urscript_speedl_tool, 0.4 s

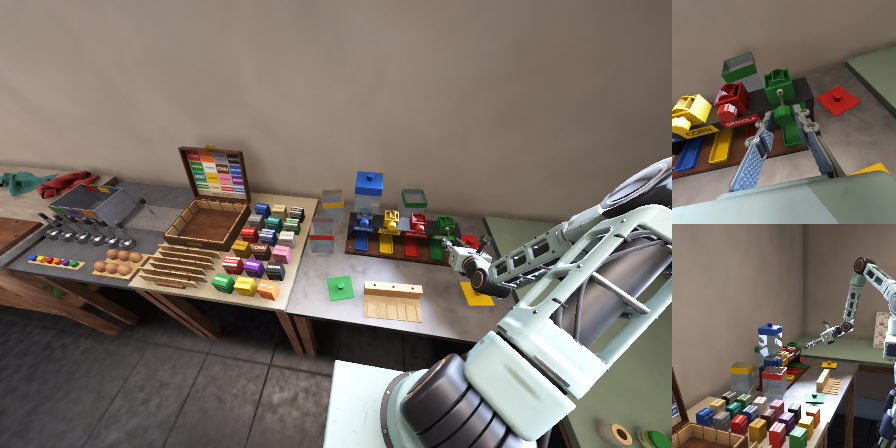R 432 662 518, 13 49 86, 99 0 -15, 32. Base. Camera 832, 0 74 68, 100 0 0

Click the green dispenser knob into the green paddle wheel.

speedl(in_tool([0.015, 0.000, 0.022, 0.00, 0.00, 0.00]), a=5)
rq_move(219)
set_base([0.000, 0.000, 0.000])
